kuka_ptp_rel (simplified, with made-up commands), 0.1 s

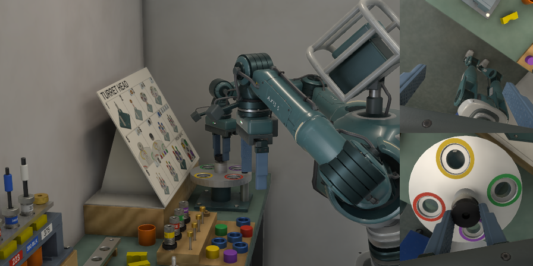R joints 121 65 -114 96 -78 93 163, 452 -380 1136, 0 -1 -100, 71 -71 0, 36. L joints 159 71 -116 118 129 -115 71, 279 320 1293, -1 0 -100, 34 -94 0, 110. Torso joints 482. Base. Camera 152 1551 1670, 18 -96 -23, -98 -18 -1

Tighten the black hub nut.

R: GRIP(25.8)
